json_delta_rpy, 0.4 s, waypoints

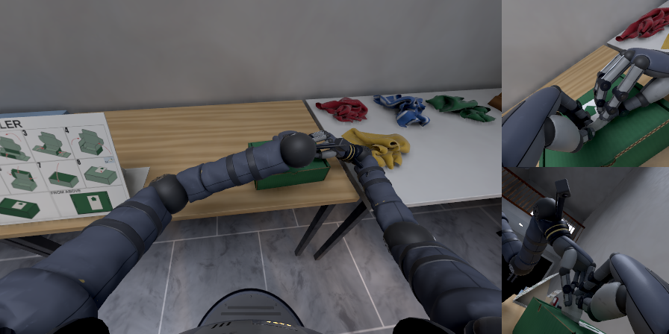R 548 -173 896, -11 95 -28, 3 28 96, 0, tips 15 40 124, 21 49 125, 5 49 125, -13 51 122, -28 53 110. L 545 -130 885, 23 -13 -97, -97 -5 -22, 0, tips 15 -41 124, 21 -53 125, 4 -52 126, -12 -48 122, -28 -49 109. Base. Head 0 49. Camera 128 0 1303, 66 0 -75, 0 -100 0

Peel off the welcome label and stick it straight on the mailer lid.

{"right": {"position": {"x": 0.0, "y": -4.1, "z": 1.1}, "thumb": {"thumb_x": 1.0, "thumb_y": 6.0, "thumb_z": -2.0}, "index": {"index_x": -0.4, "index_y": -3.1, "index_z": -1.1}, "middle": {"middle_x": 0.0, "middle_y": -0.7, "middle_z": -0.4}, "ring": {"ring_x": 0.1, "ring_y": -0.7, "ring_z": 0.1}, "little": {"little_x": 0.1, "little_y": 0.1, "little_z": 0.0}}, "left": {"position": {"x": -0.2, "y": -0.1, "z": -0.2}, "rotation": {"roll": -0.1, "pitch": 0.0, "yaw": 0.1}, "thumb": {"thumb_x": 1.0, "thumb_y": -15.3, "thumb_z": -6.0}, "index": {"index_x": 0.3, "index_y": 6.0, "index_z": -2.0}, "middle": {"middle_x": 0.0, "middle_y": 5.9, "middle_z": -2.9}, "ring": {"ring_x": 0.1, "ring_y": 2.4, "ring_z": -1.1}, "little": {"little_x": 0.1, "little_y": 0.1, "little_z": 0.0}}}
